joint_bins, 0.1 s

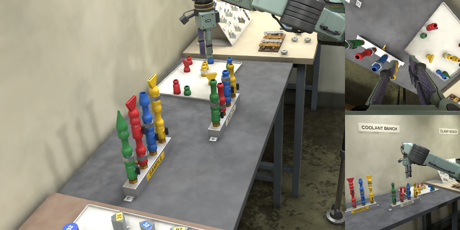R joints -67 114 74 105 63 98 -61, 665 68 191, 0 1 -100, 32 -95 -1, 32. Torso joints 618. Base. Camera 540 1376 717, 18 -84 -50, -98 -14 -12

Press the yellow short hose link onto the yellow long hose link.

140 123 128 128 133 130 117 68 128 128 128 128
